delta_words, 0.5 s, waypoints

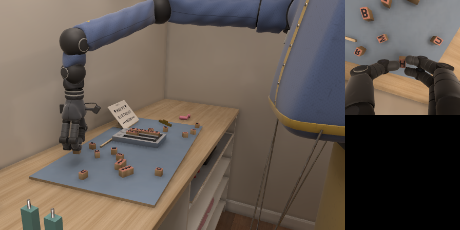R -321 381 855, -1 100 -1, -3 -1 -100, 10, tips 0 -17 159, 15 15 161, -15 15 160. Base. Camera 455, 1 28 96, 100 -5 0

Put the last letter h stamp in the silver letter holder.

R right 83 up 30 away 105 ccw 33 close 10t500503497i500496499m500497499 B500500500
